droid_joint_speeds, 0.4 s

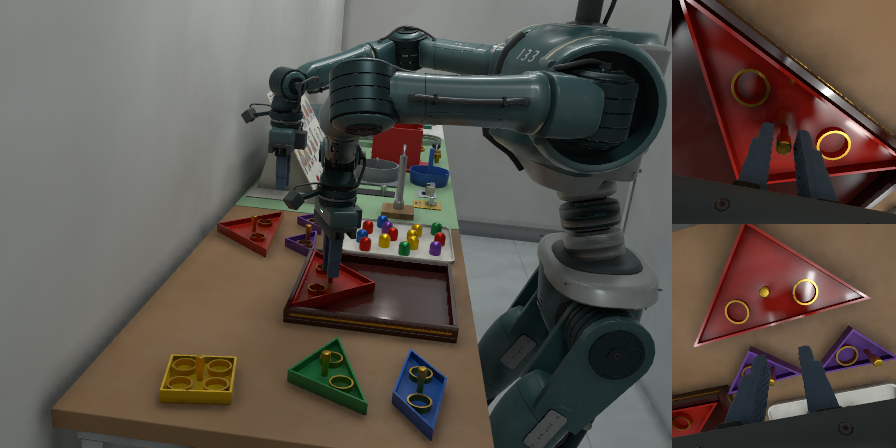R joints 93 37 -108 79 -84 75 -139, 542 -226 123, 0 0 -100, 0 -100 0, 28. L joints 91 16 -117 99 -94 64 -73, 401 35 49, 0 1 -100, 39 -92 -1, 20. Torso joints 422. Base. Camera 297 1179 517, 8 -94 -32, -99 -11 8

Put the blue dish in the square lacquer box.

[0.00, 0.00, 0.00, 0.01, 0.00, 0.00, 0.00, 0.75, 0.14, 0.07, 0.09, 0.13, 0.12, 0.11, 0.00, 0.76, 0.000, 0.000, 0.000, 0.000]
